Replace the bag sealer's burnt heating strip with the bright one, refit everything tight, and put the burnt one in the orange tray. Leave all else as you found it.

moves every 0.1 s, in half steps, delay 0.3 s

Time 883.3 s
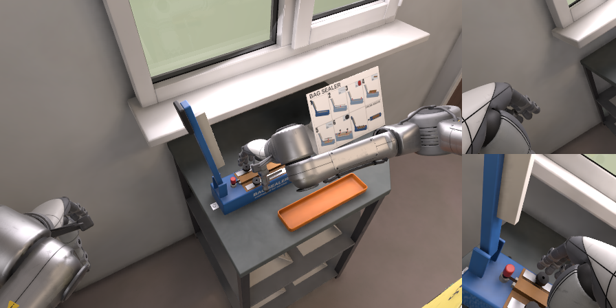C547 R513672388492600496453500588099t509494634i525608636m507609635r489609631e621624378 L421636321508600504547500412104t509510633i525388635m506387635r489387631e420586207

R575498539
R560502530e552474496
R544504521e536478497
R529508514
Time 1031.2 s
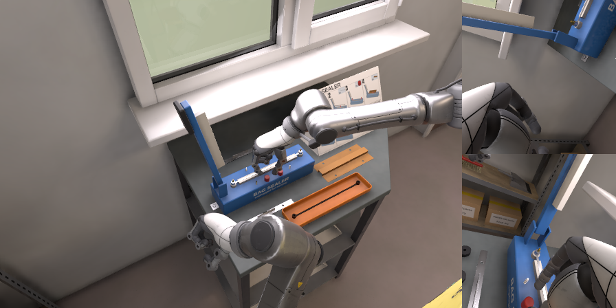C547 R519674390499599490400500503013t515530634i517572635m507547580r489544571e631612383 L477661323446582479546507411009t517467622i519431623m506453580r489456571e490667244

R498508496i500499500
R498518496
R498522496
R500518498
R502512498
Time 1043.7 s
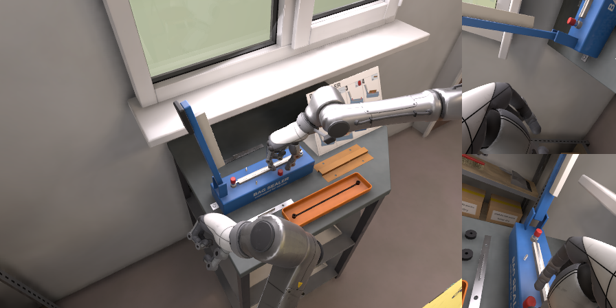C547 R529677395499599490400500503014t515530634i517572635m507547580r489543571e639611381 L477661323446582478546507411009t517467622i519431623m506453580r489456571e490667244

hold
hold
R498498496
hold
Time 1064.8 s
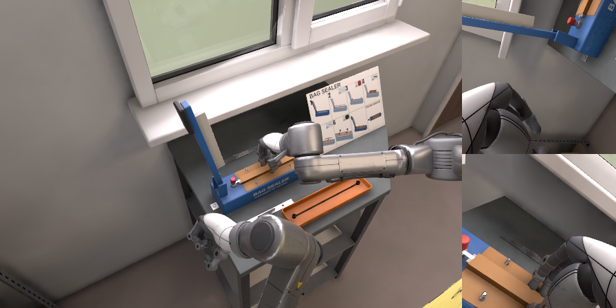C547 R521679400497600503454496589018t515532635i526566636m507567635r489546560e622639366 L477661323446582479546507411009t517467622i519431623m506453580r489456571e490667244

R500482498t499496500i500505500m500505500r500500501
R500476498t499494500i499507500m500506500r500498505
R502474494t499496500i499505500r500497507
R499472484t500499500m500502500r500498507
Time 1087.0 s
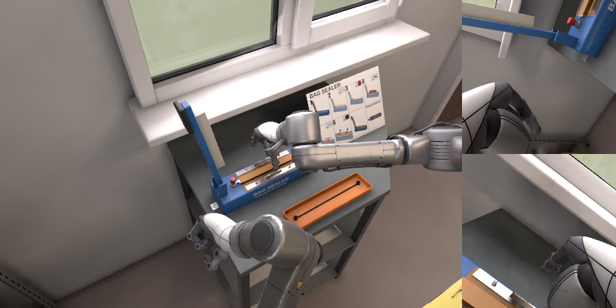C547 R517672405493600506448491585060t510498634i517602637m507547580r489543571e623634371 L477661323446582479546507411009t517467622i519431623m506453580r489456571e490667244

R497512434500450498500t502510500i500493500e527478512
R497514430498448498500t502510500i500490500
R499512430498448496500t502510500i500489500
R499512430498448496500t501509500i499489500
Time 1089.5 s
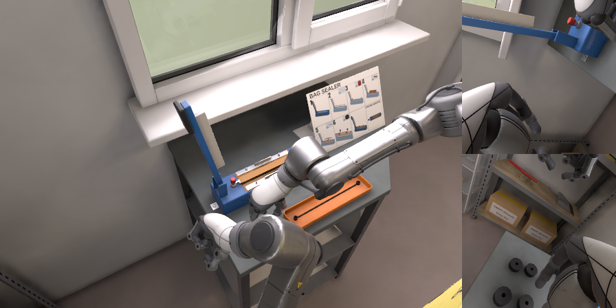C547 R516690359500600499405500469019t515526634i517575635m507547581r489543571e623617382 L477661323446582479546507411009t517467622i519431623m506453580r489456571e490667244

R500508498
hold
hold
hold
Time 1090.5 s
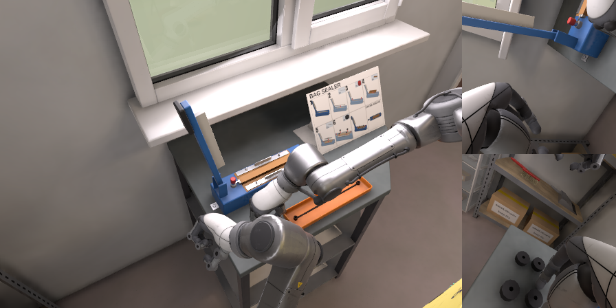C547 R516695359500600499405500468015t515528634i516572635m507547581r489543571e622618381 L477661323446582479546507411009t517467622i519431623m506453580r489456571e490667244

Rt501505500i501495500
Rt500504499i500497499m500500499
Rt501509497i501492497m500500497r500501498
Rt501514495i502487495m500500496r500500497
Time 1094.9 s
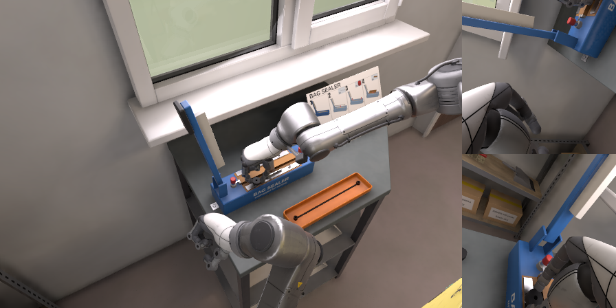C547 R511678386500600500400500503009t516533634i517567635m507549568r489547560e621605388 L477661323446582478546507411009t517467622i519431623m506453580r489456571e490667244

Rt500507498i501493498
Rt500500501i500499500
Rt500499500i500501500
hold
Rt500500499i500501499
Rt500499500i500501500
Rt499495500i500505500m500500501
Rt499495500i500506500m500501504r500498505
Rm500500505
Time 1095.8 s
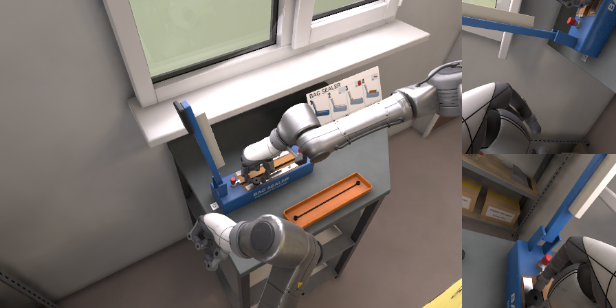C547 R511678386500600500400500503013t515530634i516569635m507549568r489547560e621605388 L477661323446582479546507411009t517467622i519431623m506453580r489456571e490667244

Rt500499500m500500506r500499506
R500492498m500499506r500499506
R500482498r500499505
R499476488500498500500r500499504
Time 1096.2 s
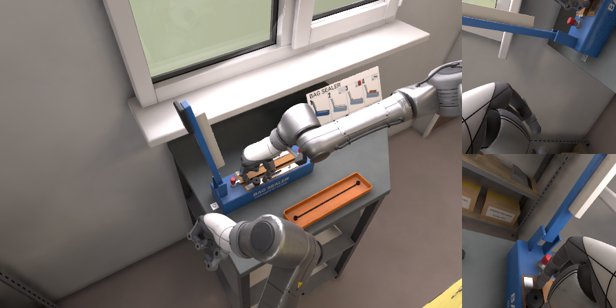C547 R511678386500600500400500503020t514526634i517575635m507549573r489545565e621605388 L477661323446582479546507411009t517467622i519431623m506453580r489456571e490667244

R496482468500492500500m499500502
R492498444500484500500
R486514421500478500500m500500502
R483526407500476500500
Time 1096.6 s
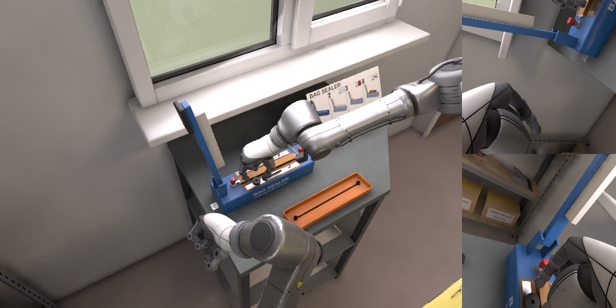C547 R510674383500600500400500501020t514526634i517576635m507548577r489544571e621603388 L477661323446582478546507411009t517467622i519431623m506453580r489456571e490667244

R483530399500474500500m500499501e465528490
R485532405500476500500m500499501e463526491
R486530421500478500500
R490530443500484500500
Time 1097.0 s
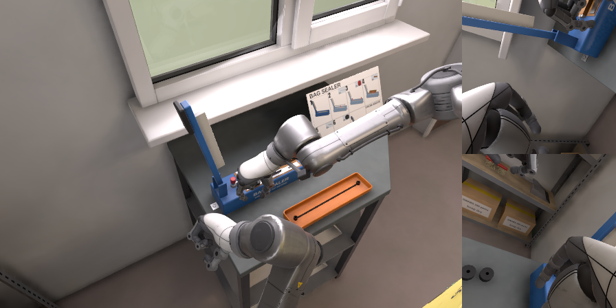C547 R507679366500600500401500484020t514526634i517576635m507548579r489544571e616608387 L477661323446582478546507411009t517467622i519431623m506453580r489456571e490667244

R493528464500488500500
R498524478498492500500
R501518490498494500500
R500510494
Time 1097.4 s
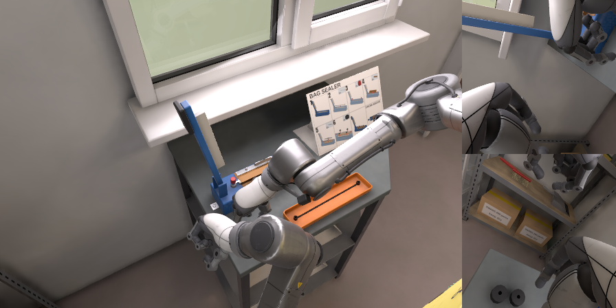C547 R505686353500600501404500471019t514526634i517576635m507547580r489544571e610613385 L477661322446582479546507411009t517467622i519431623m506453580r489456571e490667244

R500502498
hold
hold
hold
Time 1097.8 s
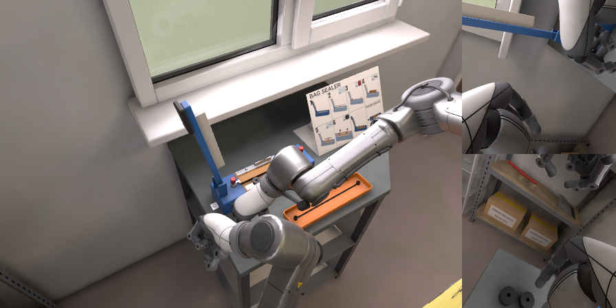C547 R505688352500600500405500469019t514526634i517576635m507547580r489544571e609614384 L477661323446582479546507411009t517467622i519431623m506453580r489456571e490667244

R496506496
R494516494502500502500
R494522494
R498520496
R500518498
R502514498
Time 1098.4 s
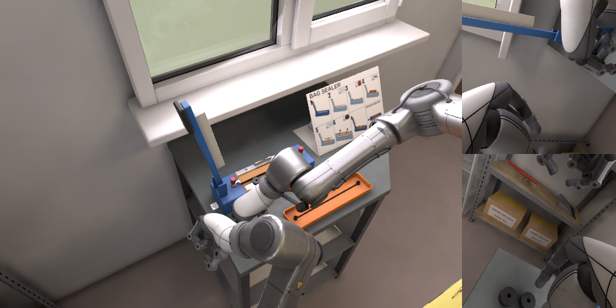C547 R504691351500600500405500469019t514526634i517576635m507547580r489544571e609617383 L477661323446582479546507411009t517467622i519431623m506453580r489456571e490667244

hold
hold
hold
Rt501503500i500498500
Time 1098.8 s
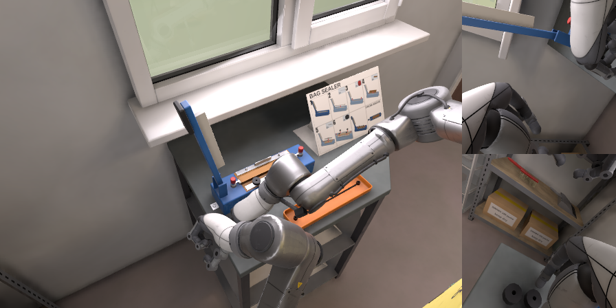C547 R504695351499600500405500469019t514526634i517576635m507547580r489544571e609619382 L477661323446582479546507411009t517467622i519431623m506453580r489456571e490667244

Rt501505500i500496500
hold
Rt501504500i500496500
Rt501503500i500496500
Rt501503500i500496500
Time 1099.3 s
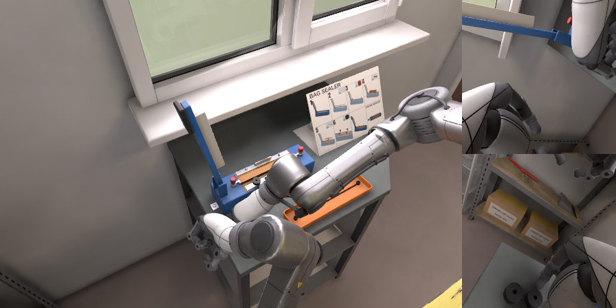C547 R504695351499600500405499469014t515530634i517573635m507547580r489544571e609619382 L477661323446582479546507411009t517467622i519431623m506453580r489456571e490667244

Rt501503500i500496500
R500500498t500502499i500497499
Rt501507498i501492498m500500498r500500498
Rt501513496i502488496m500500496r500500497
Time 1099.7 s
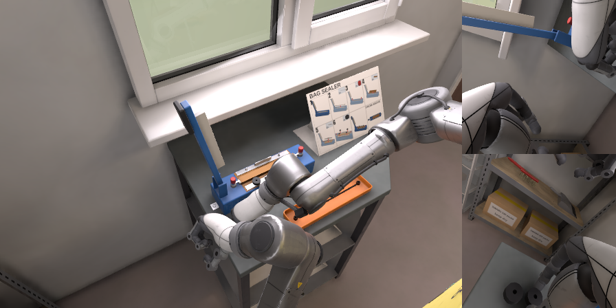C547 R504694351499600500405499469010t516532634i517569636m507547580r489544571e609618382 L477661323446582479546507411009t517467622i519431623m506453580r489456571e490667244

Rt501513496i502488496r500500497
R500496498t501514496i502488496m500500497r500500497
R500492498t501513496m500500497r500500497
R500486498t501513497m500500497r500500497
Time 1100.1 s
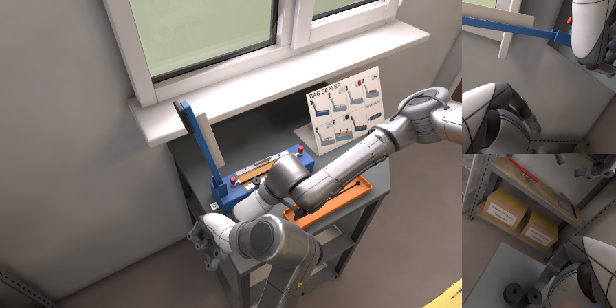C547 R504695351499600500405500469008t516533634i517568635m507547577r489544569e608619382 L477661323446582479546507411009t517467622i519431623m506453580r489456571e490667244

R502476500500498500500t501513497m500500497r500500497
R502464502500496500500t501513496m500500497r500501497
R501450510500492500500t501513496m500500497r500501497
R500434526500488500500t501513496m500500497r500501497
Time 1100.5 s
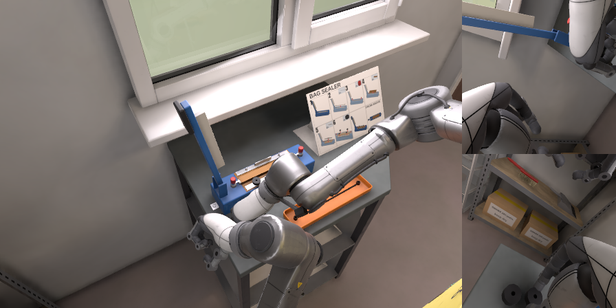C547 R504691351499600500405500468008t516533634i518568635m507547572r489544564e609617383 L477661323446582479546507411009t517467622i519431623m506453580r489456571e490667244

R499426546500486498500t501513496m500501497r500501498
R501430568500484498500t501513496
R500442582500484500500t501513496m500501499r500501499
R501452594500484500500t501513496
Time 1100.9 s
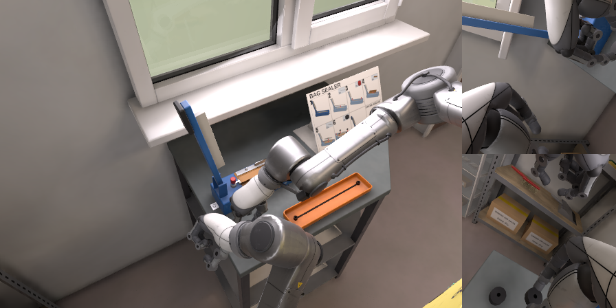C547 R504678358500600501408500460008t516534634i518568635m507548568r489545561e608603389 L477661323446582479546507411009t517467622i519431623m506453580r489456571e490667244

R501460598500484498500t501513496
R499466598500484498500t501513496
R498474592500484500500t501513496
R502486582500486500500t501513496
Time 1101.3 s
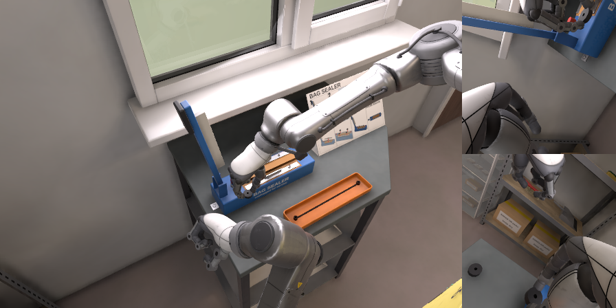C547 R504669379499600501414500449008t516534634i518568635m507548568r489546560e605583393 L477661323446582479546507411009t517467622i519431623m506453580r489456571e490667244

R503502566500488498500t501513496
R502516550500490498500t501513496
R500526532500492500500
R499528516
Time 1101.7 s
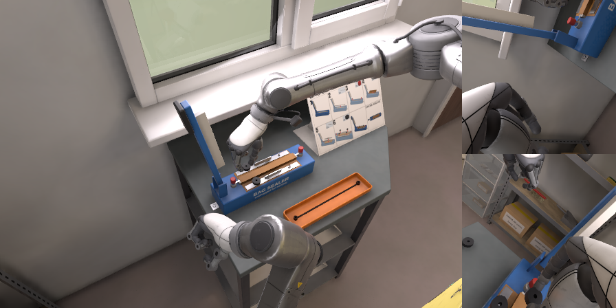C547 R504668395499600500419500441008t516534634i518568635m507548568r489546560e602585393 L477661323446582479546507411009t517467622i519431623m506453580r489456571e490667244

R500522506502498500500
R500516502502498500500
R500508500502498500500
hold
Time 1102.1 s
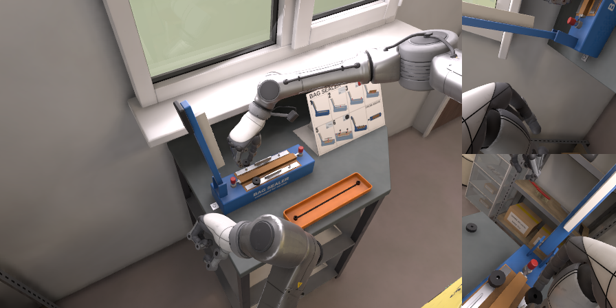C547 R504673399499600500421499439008t516534634i518568635m507548568r489546560e599590392 L477661323446582479546507411009t517467622i519431623m506453580r489456571e490667243

hold
R502498498
hold
R502500498
R502506500
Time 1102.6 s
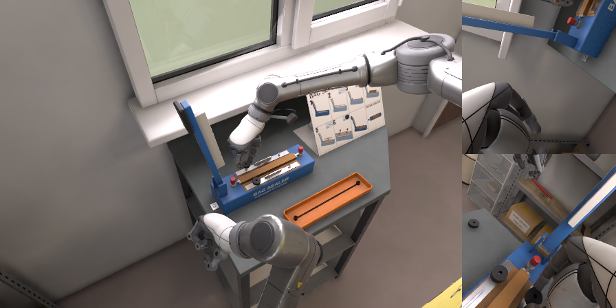C547 R504674399499600500421500438008t516534634i518568635m507548568r489546560e599591391 L477661323446582479546507411009t517467622i519431623m506453580r489456571e490667244

R502510500
R502512498
R500512498
R500512498
R500508496500510500500e498498500
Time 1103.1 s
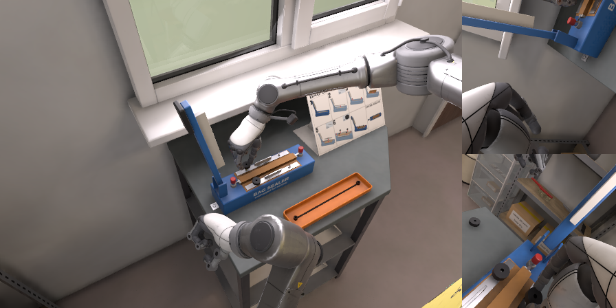C547 R504676400499600500421500438008t516534634i518568635m507548568r489546560e598593391 L477661323446582479546507411009t517467622i519431623m506453580r489456571e490667244

R502502498500528500500
R502498498500542500500
R502498498502548500500
R502498498502550500500
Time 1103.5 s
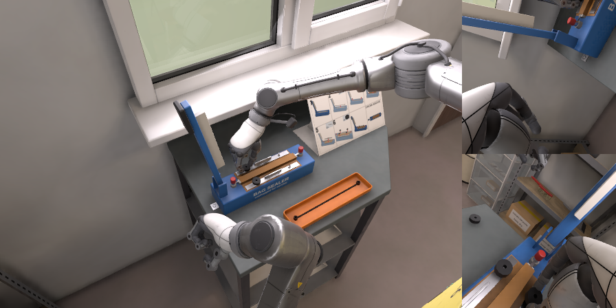C547 R504678400500600500418500442008t516534634i518568635m507548568r489546560e599592391 L477661323446582479546507411009t517467622i519431623m506453580r489456571e490667244

R502498500500550500500
R502498498500548502500
R502498496500546502500
R502498496500538502500
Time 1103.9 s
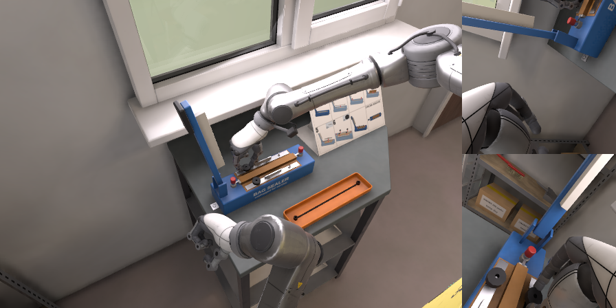C547 R504678400500600501404501473008t516534634i518568635m507548568r489546560e603585393 L477661322446582478546507411009t517467622i519431623m506453580r489456571e490667243

hold
hold
hold
Rt501509498i500490498
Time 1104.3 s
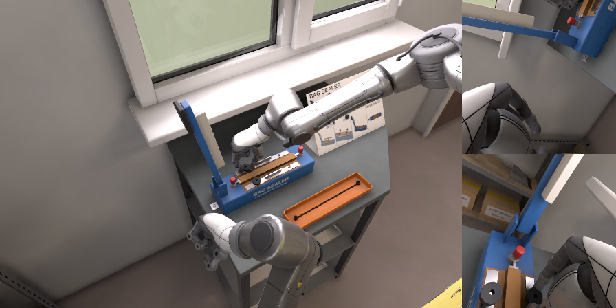C547 R504678400500600500400500503008t516534633i518569635m507548568r489546560e609591392 L477661323446582478546507411009t517467622i519431623m506453580r489456571e490667244

Rt500503499i500497499
Rt500499500i501500500
Ri501501500
hold
